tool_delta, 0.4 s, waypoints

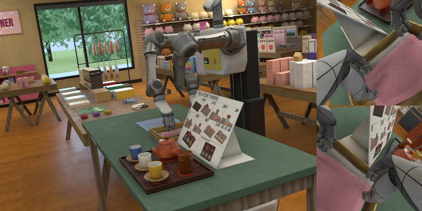R -2 518 1785, -7 98 16, 45 18 -88, 37, tips 14 24 134, 25 77 135, 6 77 135, -11 78 131. L 151 521 1872, -11 96 27, -25 -29 93, 56, tips 13 -15 134, 24 -86 135, 6 -87 136, -11 -87 131. Base. Camera 593, -2 21 98, 99 11 0

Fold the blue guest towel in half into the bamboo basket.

R497479469492500500501t500500501i500500500m501500500r500500500 L499516470521498500499t500500500i500500500m500501499r500500501 B500500500
